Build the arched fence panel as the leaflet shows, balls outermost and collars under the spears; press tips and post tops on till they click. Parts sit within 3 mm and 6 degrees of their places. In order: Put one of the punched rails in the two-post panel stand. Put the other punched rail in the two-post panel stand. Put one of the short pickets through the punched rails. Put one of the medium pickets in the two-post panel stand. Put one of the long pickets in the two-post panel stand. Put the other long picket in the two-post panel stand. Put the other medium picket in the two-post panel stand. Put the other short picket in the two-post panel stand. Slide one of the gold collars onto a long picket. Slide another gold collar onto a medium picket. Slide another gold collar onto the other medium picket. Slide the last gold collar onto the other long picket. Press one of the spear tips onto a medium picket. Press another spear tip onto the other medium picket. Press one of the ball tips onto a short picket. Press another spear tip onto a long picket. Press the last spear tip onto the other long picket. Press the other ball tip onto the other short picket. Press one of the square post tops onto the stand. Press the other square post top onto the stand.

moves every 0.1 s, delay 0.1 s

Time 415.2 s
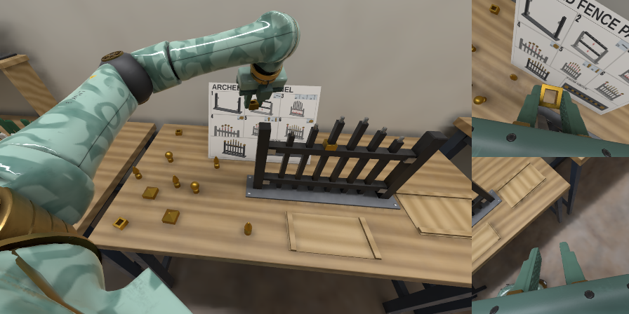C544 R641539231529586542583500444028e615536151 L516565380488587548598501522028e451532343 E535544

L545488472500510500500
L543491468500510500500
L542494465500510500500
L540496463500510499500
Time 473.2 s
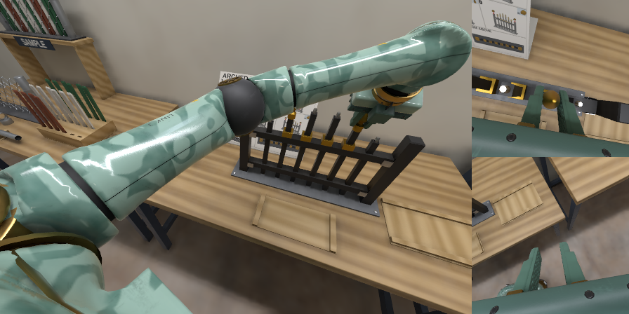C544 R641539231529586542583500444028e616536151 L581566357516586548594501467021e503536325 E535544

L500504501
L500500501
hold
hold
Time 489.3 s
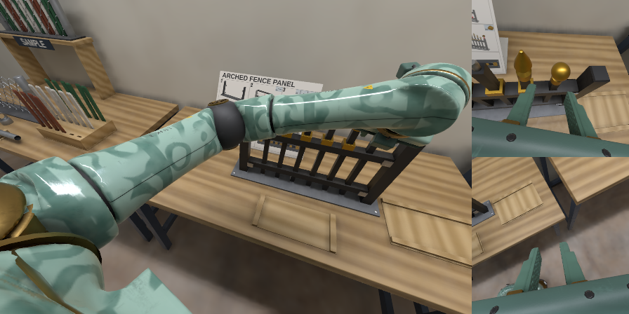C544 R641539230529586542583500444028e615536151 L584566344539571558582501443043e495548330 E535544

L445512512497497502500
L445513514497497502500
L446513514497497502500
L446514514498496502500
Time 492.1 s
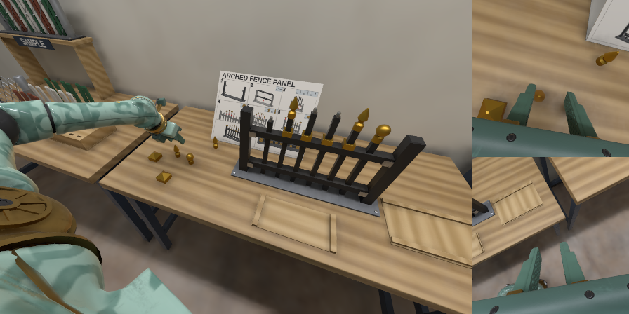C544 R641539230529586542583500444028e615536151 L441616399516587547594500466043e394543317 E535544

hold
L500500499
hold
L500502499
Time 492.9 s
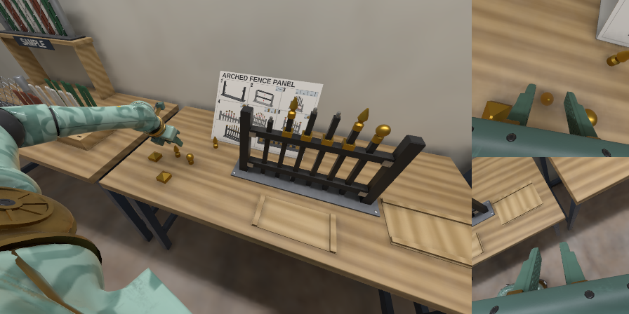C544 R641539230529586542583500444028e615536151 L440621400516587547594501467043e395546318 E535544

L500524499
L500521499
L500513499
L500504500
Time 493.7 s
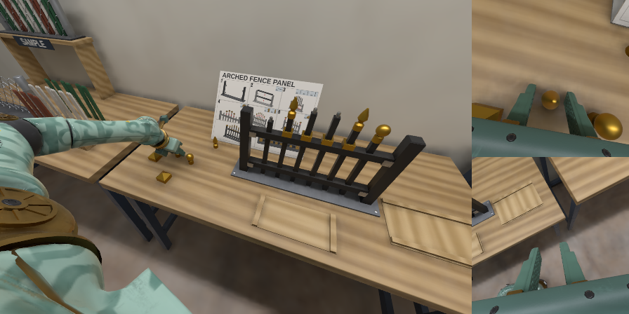C544 R641539230529586542583500444028e615536151 L439632400516587547594501466043e397551320 E535544

hold
hold
L500499500
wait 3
L500499500500500500460
L500499500500500500460
L500499499500500500463
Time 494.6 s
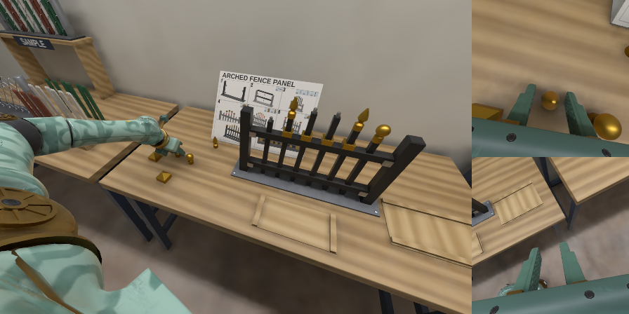C544 R641539230529586542583500444028e615536151 L440632400516587547594501466038e397551320 E535544

hold
L499492500
L500478500
L500467500
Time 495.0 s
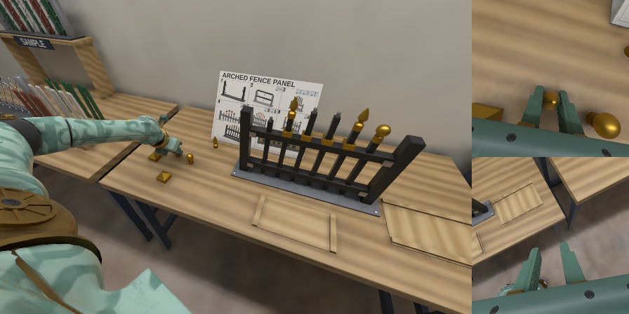C544 R641539230529586542583500444028e615536151 L439631400516587547594501466021e397550319 E535544

L500464500
L500472500
L500486500
hold
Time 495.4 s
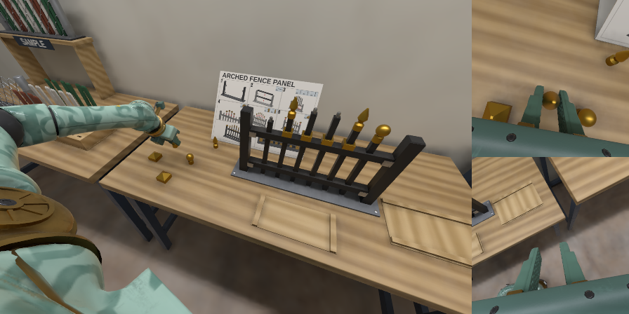C544 R641539230529586542583500444028e615536151 L440618400516587547594501466021e394544318 E535544

hold
hold
L513491492
L528482484
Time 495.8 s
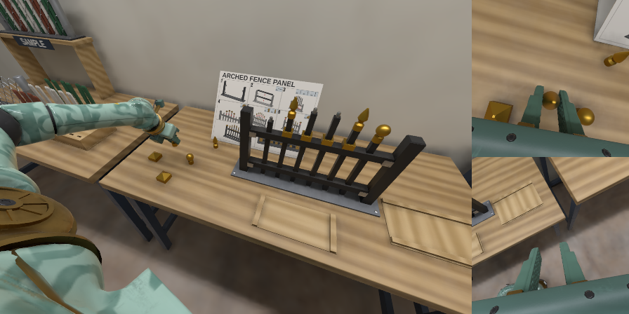C544 R641539230529586542583500444028e615536151 L440617400516587547594501466021e394544318 E535544

L538476478
L542475476
L544474475
L544473475
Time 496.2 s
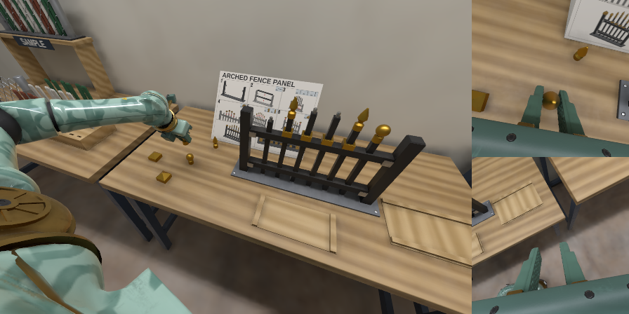C544 R641539230529586542583500444028e615536151 L456607391516587547594501466021e395543318 E535544

L544473475
L544473475499500500500e519509516
L544473475
L544473475
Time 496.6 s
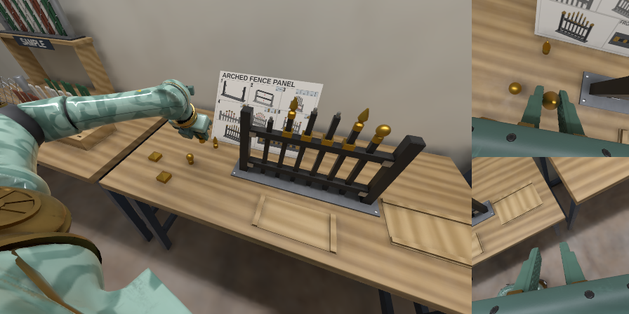C544 R641539230529586542583500444028e615536151 L475596381516587547594501466021e400547323 E535544

L544474474
L544473475
L544473475
L544473476
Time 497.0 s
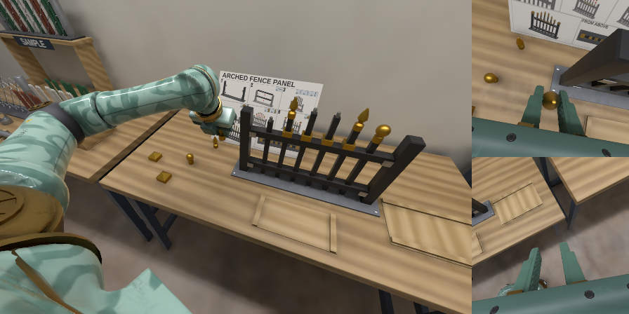C544 R641539230529586542583500444028e615536151 L494584371516587547594501466021e413551332 E535544

L545473477
L545473479
L546473482
L547473484
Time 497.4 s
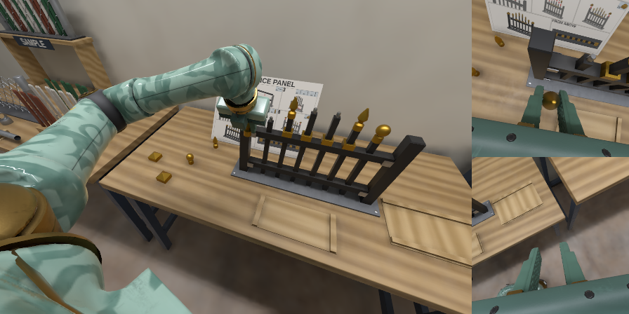C544 R641539230529586542583500444028e615536151 L513573362516587547594501466021e433548340 E535544

L549473488
L549473491
L550473496
L549474500
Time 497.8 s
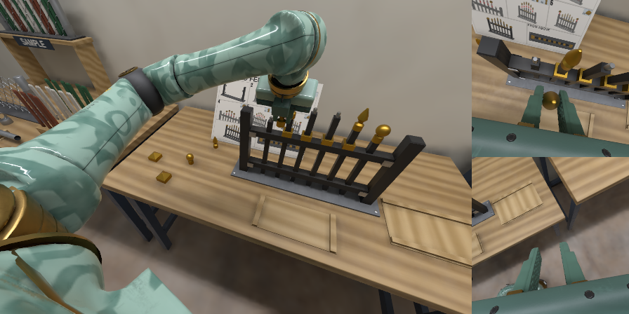C544 R641539230529586542583500444028e615536151 L534562358515587547594502467021e456539343 E535544

L544478504
L536482506
L521489504
L507496502
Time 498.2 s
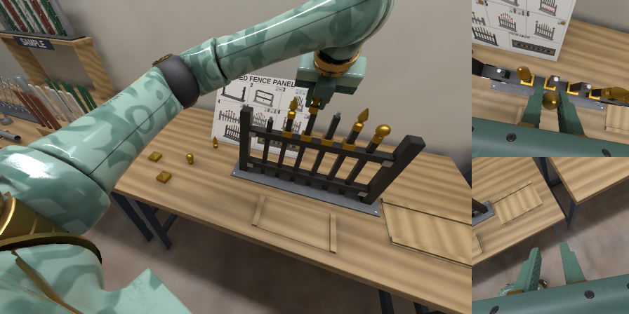C544 R641539230529586542583500444028e615536151 L551553360515587547594502467021e475532340 E535544

hold
L498500501500500500500
L499500500
L500500501
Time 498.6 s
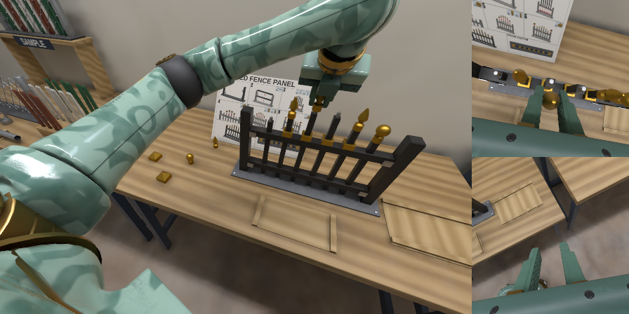C544 R641539230529586542583500444028e615536151 L552553360516587547594501467021e477532339 E535544

L503500509
L506501517
L506502517500500499500
L504502512
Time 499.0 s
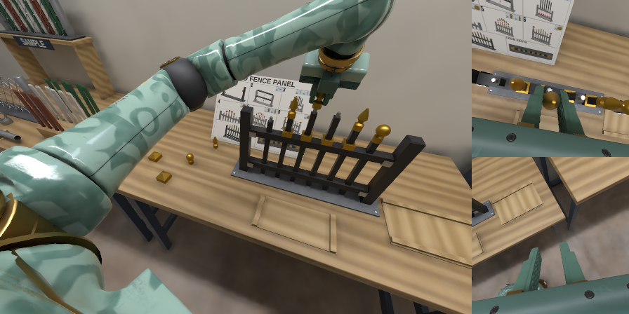C544 R641539230529586542583500444028e615536151 L554554365515587547594501467021e478533339 E535544

L501503506
L500504502
L500506500
L500507499
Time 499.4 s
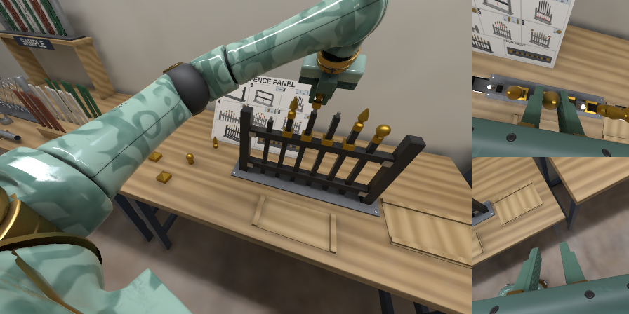C544 R641539230529586542583500444028e615536151 L554555367516587547594501467021e479535339 E535544

L499505499
hold
hold
hold
L499504500
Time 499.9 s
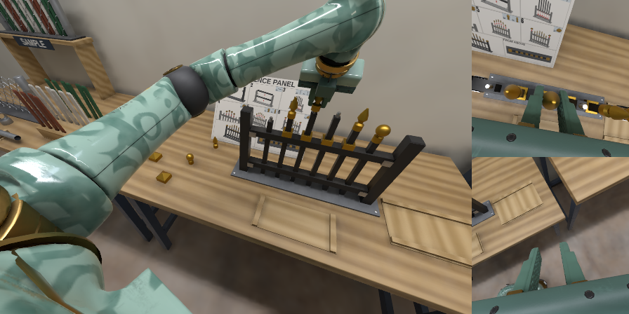C544 R641539230529586542583500444028e615536151 L554557367516587547594501467021e479536339 E535544

L499508500e501509500
L499512500
L500513500
L500512501
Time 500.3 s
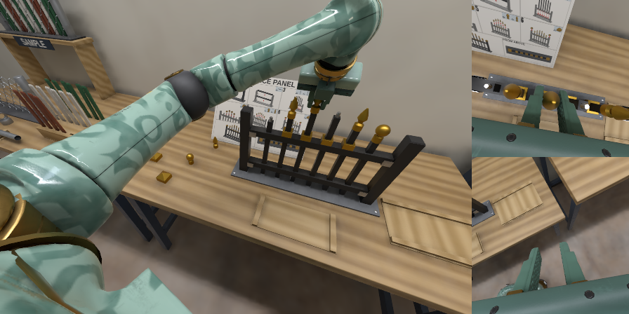C544 R641539230529586542583500444028e615536151 L554559367517586548594500466021e479538339 E535544

hold
L500504501
L500500501
hold
L500499500
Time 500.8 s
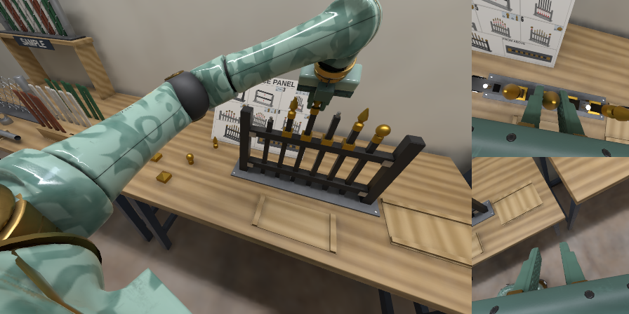C544 R641539230529586542583500444028e615536151 L554559367516587547594501467021e479539339 E535544

hold
hold
L499499499500500500521
hold
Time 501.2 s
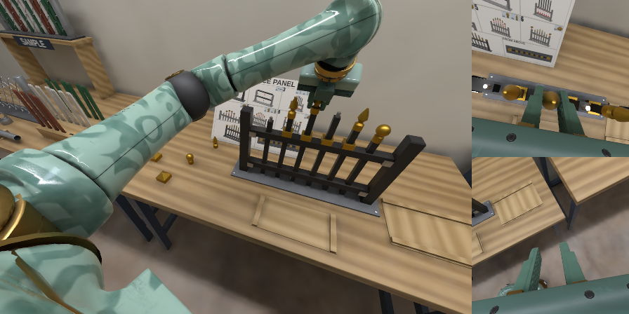C544 R641539230529586542583500444028e615536151 L554559367516587547594501467021e479538339 E535544

hold
L500500500
hold
hold
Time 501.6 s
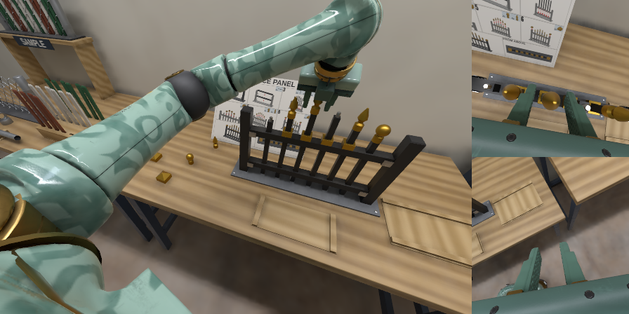C544 R641539230529586542583500444028e615536151 L554559367516587547594501467042e479538339 E535544

hold
L495494486
L488488472500500501500
L477487467
L466492470
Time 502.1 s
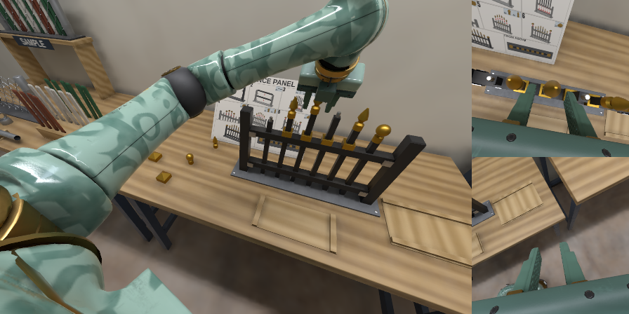C544 R641539230529586542583500444028e615536151 L552557361516587547594501466042e477536339 E535544

L456502482
L450511495
L447517503
L447518506
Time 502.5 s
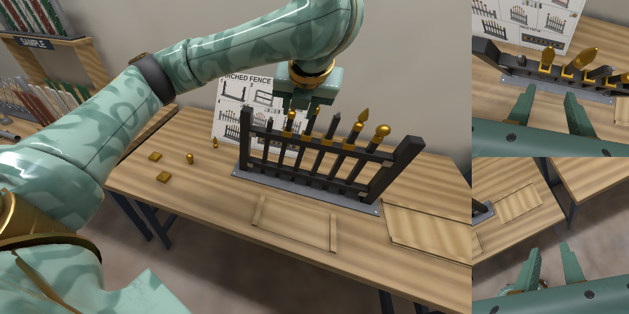C544 R641539230528586542583500444028e615536151 L536557353516586548594501466042e461533343 E535544

L448520508
L450522511
L452524514e449524490
L453526517
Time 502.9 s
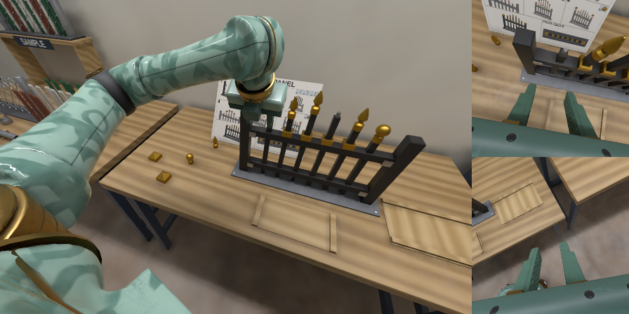C544 R641539230529586542583500444028e615536151 L514565356516587547594501466042e438540342 E535544

L456528520
L460528524
L465529529
L469530533
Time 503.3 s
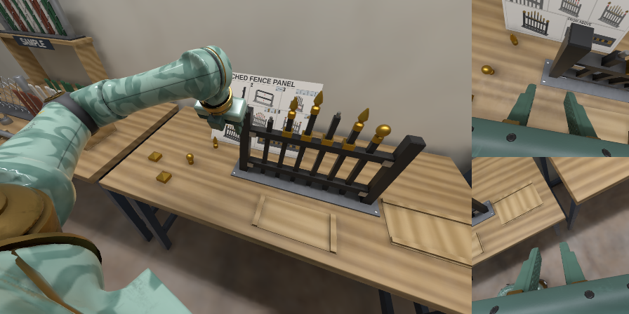C544 R641539230529586542583500444028e615536151 L496577364515587547594501466042e418548335 E535544

L474531536
L479531539
L484530541
L487530543501499499500
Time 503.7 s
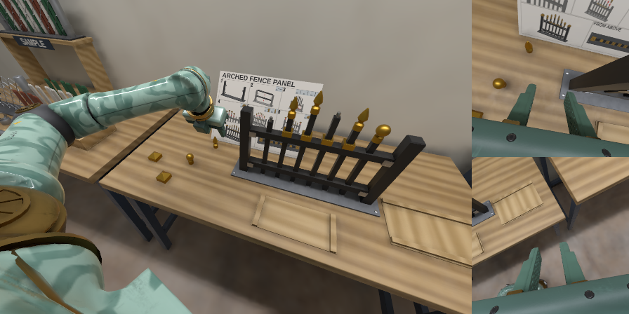C544 R641539230529586542583500444028e615536151 L484590379515587546594502466042e409551329 E535544

L491531544
L494531544
L497531544
L499530543
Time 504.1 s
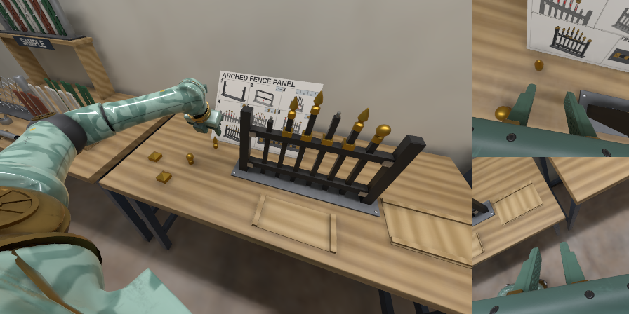C544 R641539230529586542583500444028e615536151 L480603398515587546594501467042e413557330 E535544

L501527538
L501521531
L501512518
L502503506
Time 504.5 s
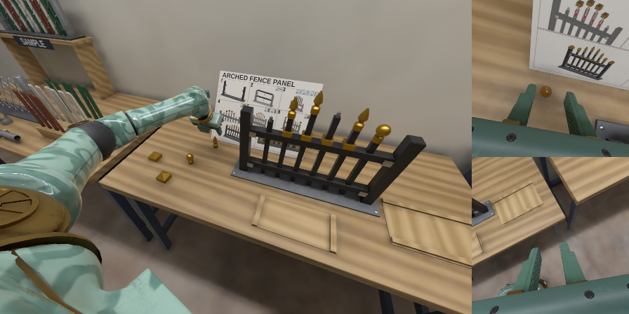C544 R641539230529586542583500444028e615536151 L478615414515587546594501467042e423563333 E535544

hold
hold
hold
hold
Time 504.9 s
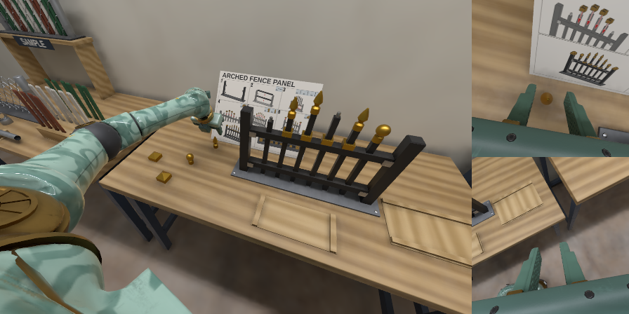C544 R641539230529586542583500444028e615536151 L479616416515587547594502467042e425564334 E535544

hold
L501500500
hold
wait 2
L499510499
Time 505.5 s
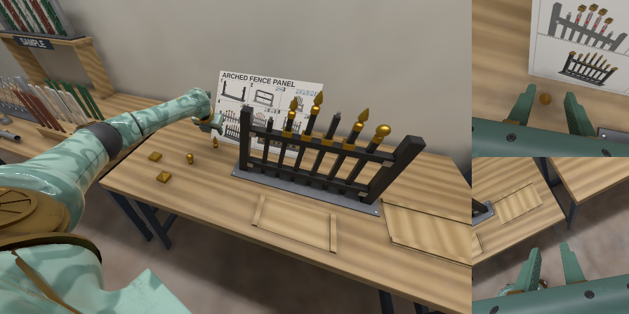C544 R641539230529586542583500444028e615536151 L479616416515587547594501467042e425564334 E535544

L498521499
L498527499
L498526499
L499524499
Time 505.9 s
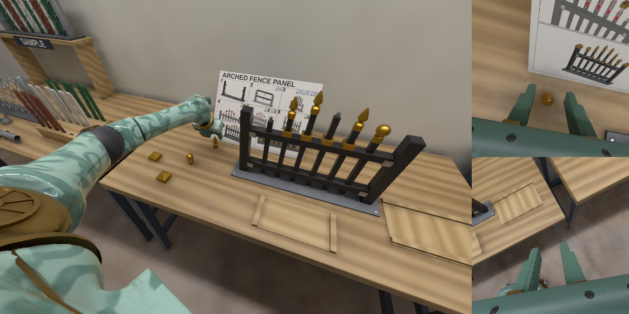C544 R641539230529586542583500444028e615536151 L479623415515587547594501467042e426566333 E535544

L500521499
L499513500
hold
hold
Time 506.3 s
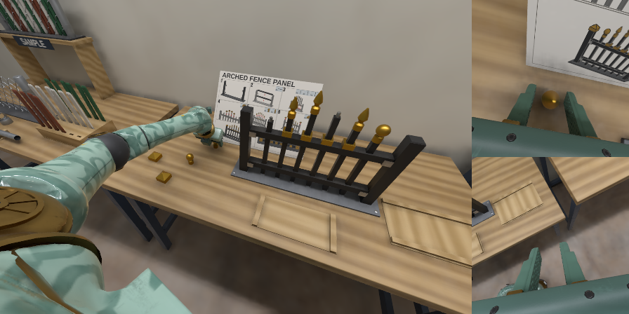C544 R641539230529586542583500444028e615536151 L479632415515587547594501467042e428570332 E535544

hold
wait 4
L499499500500501500460
L499499500500501500460
L500499500500500500466
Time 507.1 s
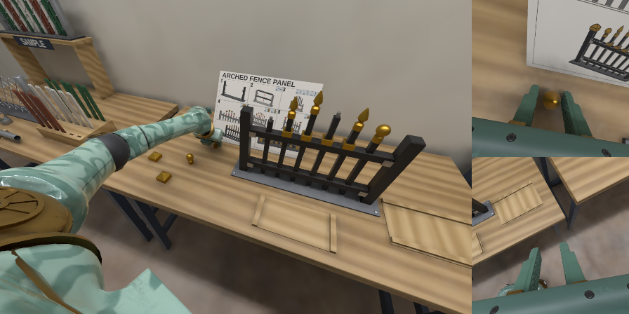C544 R641539230529586542583500444028e615536151 L478632415516587547594502466022e428570332 E535544

L500500499
L500492499
L500478499
L500466500
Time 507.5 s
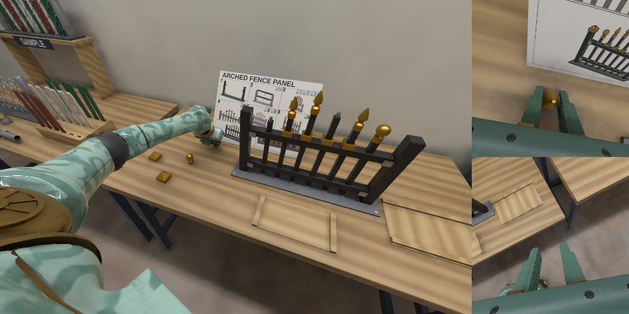C544 R641539230529586542583500444028e615536151 L478630415515587547594502466021e428569332 E535544

L499463500
L500472500
L500486500
hold
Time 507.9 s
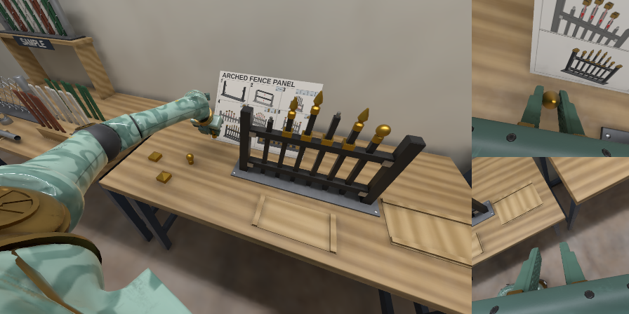C544 R641539230529586542583500444028e615536151 L478617415515587547594502466021e425564333 E535544

hold
hold
L500490487
L500481474
L500473464
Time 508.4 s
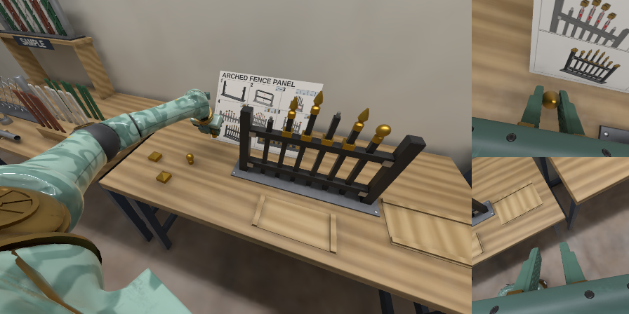C544 R641539230529586542583500444028e615536151 L479616413515587547594501466021e423563333 E535544

L503471458
L506469456
L507469457
L510469458
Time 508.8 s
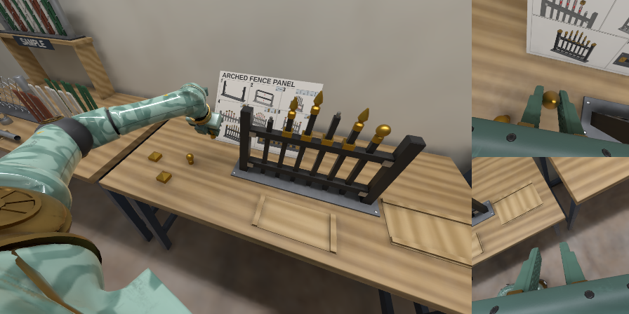C544 R641539230529586542583500444028e615536151 L480604397515587548594502466021e412557330 E535544

L514469458
L518469459
L522469461e510492508
L527470464e520493513
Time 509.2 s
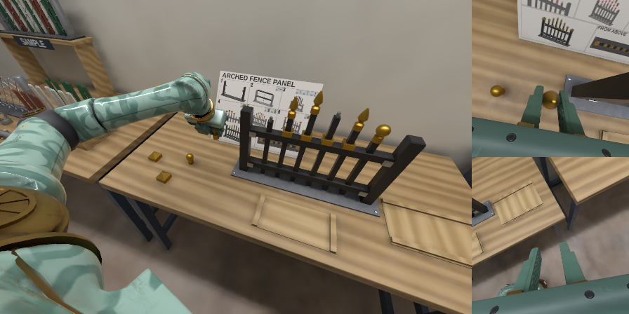C544 R641539230529586542583500444028e615536151 L486591380516587548594501466021e410553330 E535544

L531471467
L535472471
L539472475
L542473478
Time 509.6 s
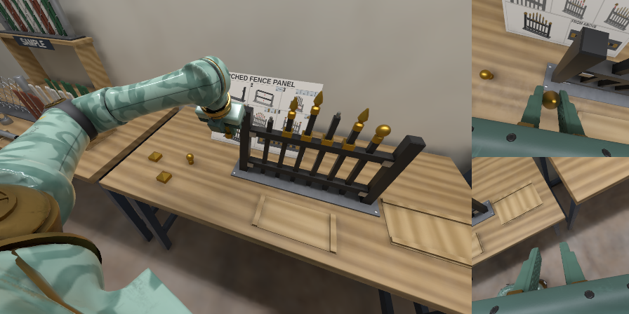C544 R641539230529586542583500444028e615536151 L499579366516587547594501467021e421550336 E535544

L544474481
L546476485
L547478488
L549480490
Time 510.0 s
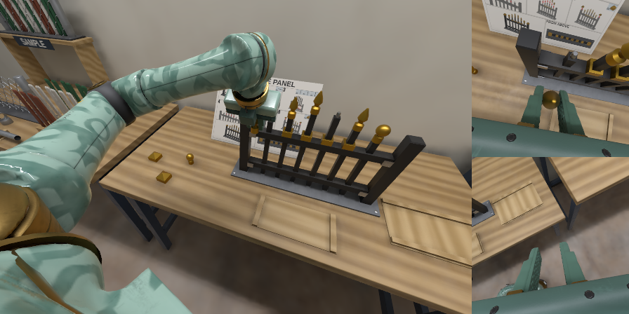C544 R641539230529586542583500444028e615536151 L518568359515587547594502467021e442544343 E535544

L549481492
L550482494
L550483495
L551484496e551493487
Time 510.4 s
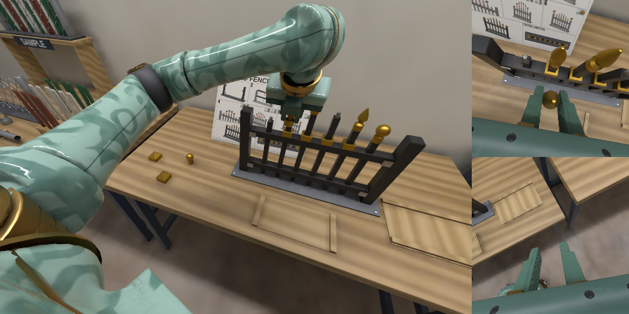C544 R641539230529586542583500444028e615536151 L539561356515587547594502467021e463536343 E535544

L550485496e549495484
L545487497e544496482
L537489498
L522493499
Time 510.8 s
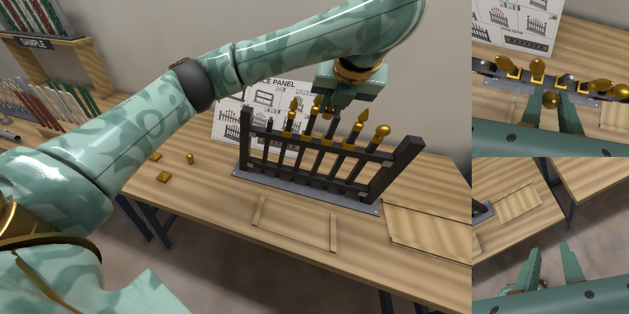C544 R641539230529586542583500444028e615536151 L559555355515587547594502467021e484533336 E535544

hold
hold
hold
hold
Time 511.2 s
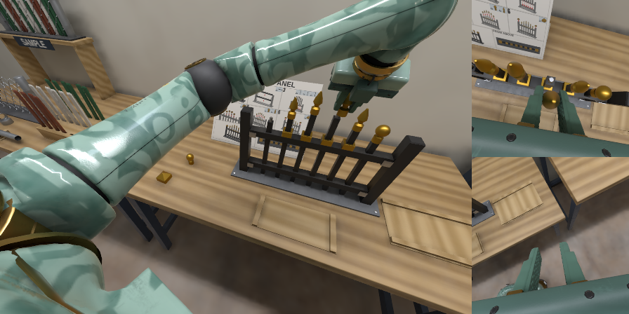C544 R641539231529586542583500444028e615536151 L565553355516587548594501467021e490532334 E535544

hold
L503500510
L507500519499500501500
L507502518
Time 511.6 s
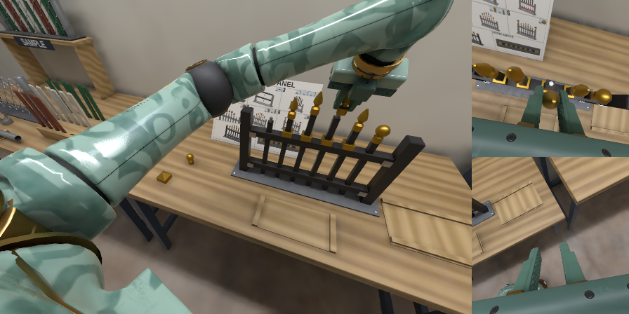C544 R641539231529586542583500444028e615536151 L566553358515587547594502467021e491533334 E535544

L504502512
L501503506
L500503502
L500506500
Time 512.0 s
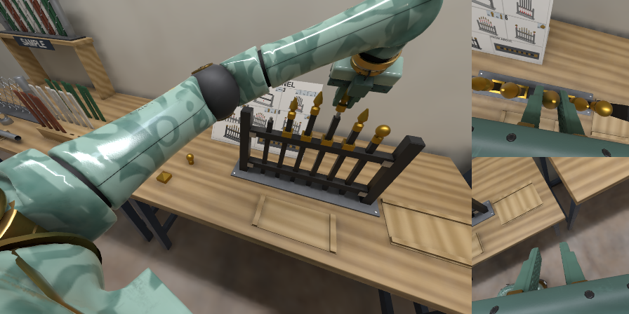C544 R641539230529586542583500444028e615536151 L568555362515587547594502467021e493533332 E535544

L500508500
hold
hold
L499500499
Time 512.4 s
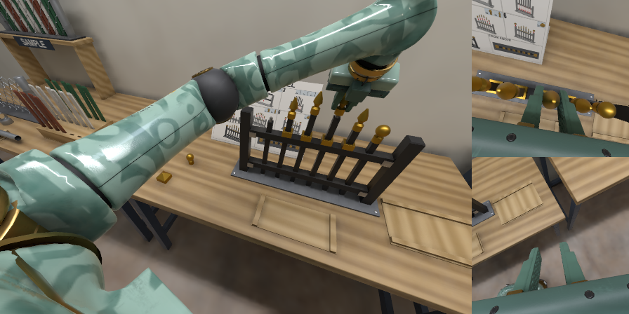C544 R641539231529586542583500444028e615536151 L568557362515587547594502467021e493535332 E535544

hold
hold
L500503500
L500507500
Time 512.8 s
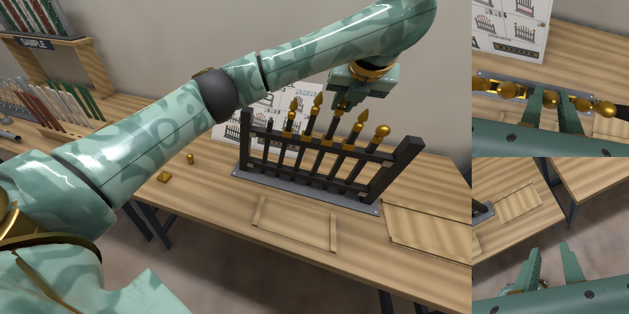C544 R641539231529586542583500444028e615536151 L568557362515587547594502467021e493535332 E535544

L500511500
L500512500
L500512500
L500509501
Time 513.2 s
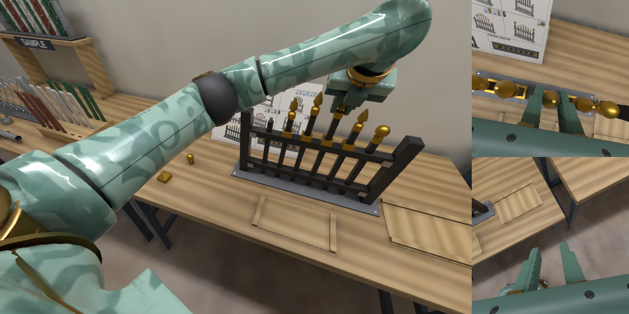C544 R642539231529586542583500444028e616536151 L568559362515587548594502467021e492537333 E535544

L500502501
L500499501
L500498500
hold
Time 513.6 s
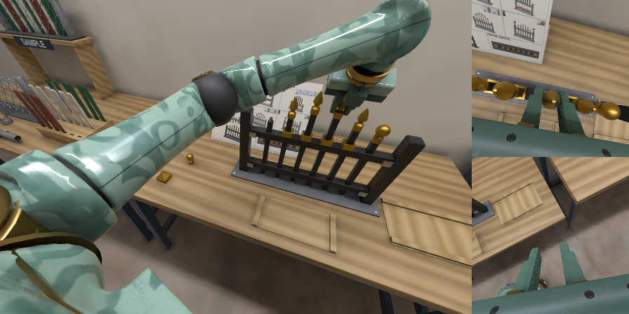C544 R641539230529586542583500444028e615536151 L568559362515587547594502467021e492537333 E535544

hold
hold
L499498500500500500521
hold
hold
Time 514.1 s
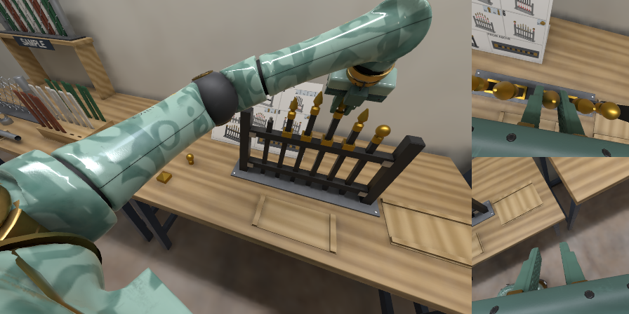C544 R641539230529586542583500444028e615536151 L568559362515587547594502467023e492537332 E535544

L500500499
hold
hold
hold
